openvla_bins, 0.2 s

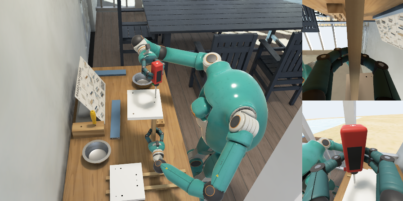R 26 -126 1215, 40 76 -51, -91 26 -33, 35, tips 0 -24 143, 12 28 147, -12 28 147. L 14 175 1481, -14 -69 71, -99 3 -16, 11, tips 0 15 145, 12 -14 145, -12 -13 146. Base. Camera 1283, 4 -73 -68

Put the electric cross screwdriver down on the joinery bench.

127 124 129 131 129 130 41 128 128 128 128 128 128 128 128 128 128 128 128 128 128 128 0 128 128 128 128 128 128 128 128 128 128 128 128
